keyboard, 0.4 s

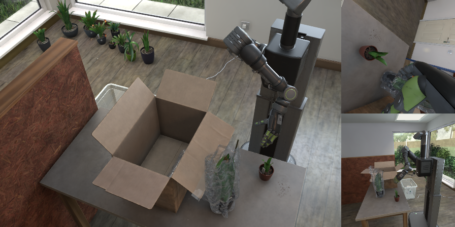R 319 1158 937, -72 69 7, 19 30 -93, 83, tips 16 -2 113, 25 99 110, 6 102 115, -11 99 111, -29 98 91. Camera 1416, -5 73 68, 100 7 0

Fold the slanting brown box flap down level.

> a34 f19 w22 i9 q1 j8
